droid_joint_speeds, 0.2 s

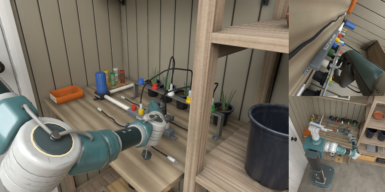R joints 21 54 -42 83 -18 23 -10, 623 -251 84, 96 4 -26, -3 100 2, 2, tips 18 34 106, 18 60 108, 6 43 74, -10 40 66, -22 39 59. Torso joints 750. Base. Camera 113 -748 480, 57 71 -41, 78 -63 -2

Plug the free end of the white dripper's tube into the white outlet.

[-0.01, 0.01, 0.01, 0.01, 0.00, 0.00, -0.01, 1.00, 0.000, 0.000, 0.000, -0.001, -0.017, 0.001, 0.000, 0.000, 0.000, 0.000, 0.000, 0.000, 0.000, 0.000, 0.000, 0.000, 0.000, 0.000, 0.00]
